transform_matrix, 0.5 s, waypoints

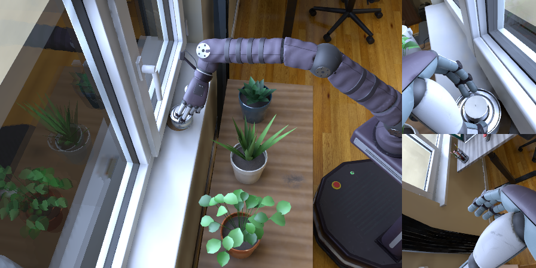R 491 -73 499, 62 73 -28, 60 -68 -43, 114, tips 15 -24 137, 21 109 141, 4 109 141, -13 110 136, -28 111 118. L 577 716 308, 30 28 -91, 69 -72 0, 46, tips 15 -11 140, 24 -72 141, 7 -72 140, -9 -32 67, -22 -32 59. Camera -222 1133 1437, 49 -30 -82, -59 -81 -5
right matrix: 0.499 0.602 0.623 0.491 -0.098 -0.676 0.731 -0.073 0.861 -0.426 -0.279 0.499; gripper: 0.114; thumb: 0.015 -0.024 0.137; index: 0.021 0.109 0.141; middle: 0.004 0.109 0.141; ring: -0.013 0.110 0.136; little: -0.028 0.111 0.118
left matrix: 0.659 0.690 0.299 0.577 0.629 -0.724 0.283 0.716 0.411 0.002 -0.911 0.308; gripper: 0.046; thumb: 0.015 -0.011 0.140; index: 0.024 -0.072 0.141; middle: 0.007 -0.072 0.140; ring: -0.009 -0.032 0.067; little: -0.022 -0.032 0.059

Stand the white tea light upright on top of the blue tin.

right matrix: 0.498 0.602 0.624 0.492 -0.099 -0.675 0.731 -0.073 0.862 -0.426 -0.277 0.499
left matrix: 0.661 0.687 0.301 0.570 0.625 -0.726 0.286 0.709 0.415 -0.001 -0.910 0.339; gripper: 0.061; thumb: 0.015 -0.004 0.140; index: 0.024 -0.080 0.141; middle: 0.006 -0.084 0.141; ring: -0.009 -0.032 0.070; little: -0.022 -0.032 0.062
